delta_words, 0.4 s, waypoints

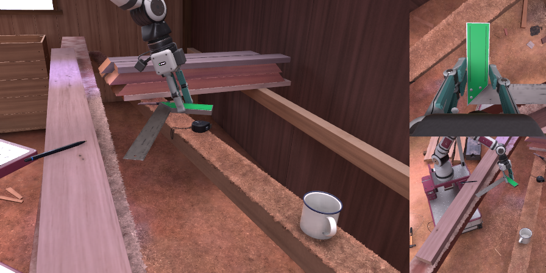R -54 292 857, 33 94 -1, -12 3 -99, 40. Camera 532, 1 42 91, 100 -3 0

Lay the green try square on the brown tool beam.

R right 106 down 73 away 69 tipnear 1 ccw 24 close 10
